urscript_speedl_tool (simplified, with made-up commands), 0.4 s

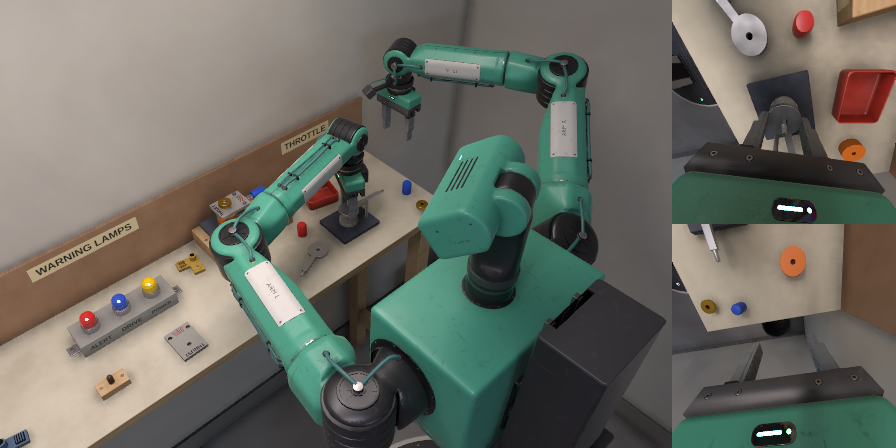R 141 908 1305, 0 100 0, -66 0 75, 67. L 11 979 1085, 1 100 0, -28 0 96, 45. Base. Camera 1041, -1 69 72, 100 2 0

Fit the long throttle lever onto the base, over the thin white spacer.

right: speedl(in_tool([0.000, 0.000, 0.000, 0.00, 0.00, 0.00]), a=5)
right: rq_move(101)
left: speedl(in_tool([0.000, 0.000, 0.024, 0.00, 0.00, 0.00]), a=5)
left: rq_move(173)
set_base([0.000, 0.000, 0.000])
